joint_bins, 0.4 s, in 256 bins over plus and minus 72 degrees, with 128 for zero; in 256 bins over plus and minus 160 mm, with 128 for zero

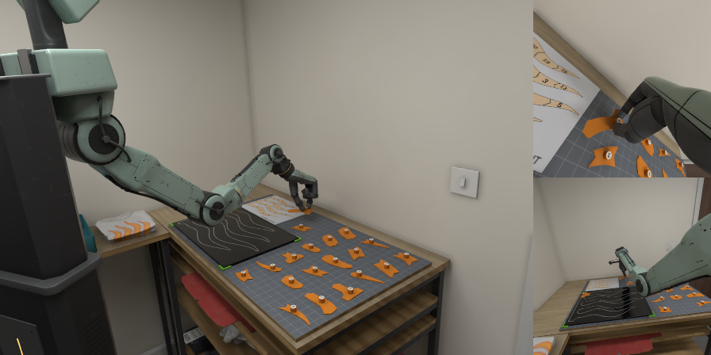R joints 17 42 70 -20 -76 14, 780 -274 82, -7 -16 -98, 82 -57 3, 3, tips 19 39 148, 21 70 150, 8 53 82, -13 49 73. Torso joints 620. Base. Camera -531 -688 628, 88 38 -29, 38 -92 -7

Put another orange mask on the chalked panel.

126 117 149 167 125 71 0 128 128 128 128 128 128 128 128 128 128 128 128 128 128 128 128
